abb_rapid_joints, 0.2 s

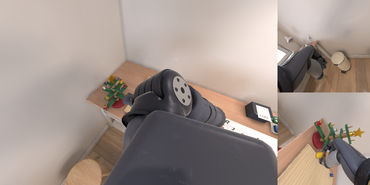R joints -50 22 19 131 -2 -51 10, 256 -435 138, -4 -42 -90, 100 -8 0, 10, tips 15 29 124, 16 64 125, 7 45 63, -10 43 56, -22 42 51. L joints 9 79 -75 121 -28 -64 125, 337 410 118, 23 12 -97, -88 -41 -26, 0, tips 21 -44 80, 18 -48 125, 6 -43 74, -10 -40 66, -22 -39 60. Torso joints 881. Base. Head -71 52. Camera 74 -71 785, 20 -58 -79, -95 -32 0
T_ROB_R: MoveAbsJ [-49.6,21.9,18.6,130.5,-2.4,-50.8,9.5], vmax, fine, tool0;
T_ROB_R: g_MoveTo 10.3;
T_ROB_R: Set_thumb [15.1,29.1,124.3];
T_ROB_R: Set_index [15.5,63.9,125.5];
T_ROB_R: Set_middle [6.5,44.8,62.8];
T_ROB_R: Set_ring [-10.1,42.7,55.9];
T_ROB_R: Set_little [-21.9,41.8,50.9];
T_ROB_L: MoveAbsJ [8.8,79.4,-74.8,120.7,-27.5,-64.4,124.7], vmax, fine, tool0;
T_ROB_L: g_MoveTo 0.0;
T_ROB_L: Set_thumb [21.4,-44.2,80.4];
T_ROB_L: Set_index [17.7,-47.8,124.6];
T_ROB_L: Set_middle [6.4,-43.4,74.3];
T_ROB_L: Set_ring [-10.1,-40.1,66.5];
T_ROB_L: Set_little [-22.4,-38.8,59.8];
Set_torso [880.7];
Set_base [0.0,0.0,0.0];
Set_head [-71.0,52.1];

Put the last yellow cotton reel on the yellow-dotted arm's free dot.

T_ROB_R: MoveAbsJ [-43.5,29.6,15.1,131.4,3.0,-54.7,6.0], vmax, fine, tool0;
T_ROB_R: g_MoveTo 0.0;
T_ROB_R: Set_thumb [16.9,41.8,120.5];
T_ROB_R: Set_index [17.2,52.1,122.4];
T_ROB_R: Set_middle [6.5,44.3,63.0];
T_ROB_R: Set_ring [-10.3,42.9,55.7];
T_ROB_R: Set_little [-21.5,41.7,51.0];
T_ROB_L: Set_thumb [22.2,-44.8,80.8];
T_ROB_L: Set_index [16.8,-47.9,125.0];
T_ROB_L: Set_middle [6.1,-43.1,75.0];
T_ROB_L: Set_ring [-10.0,-40.1,66.4];
T_ROB_L: Set_little [-22.4,-38.8,59.7];
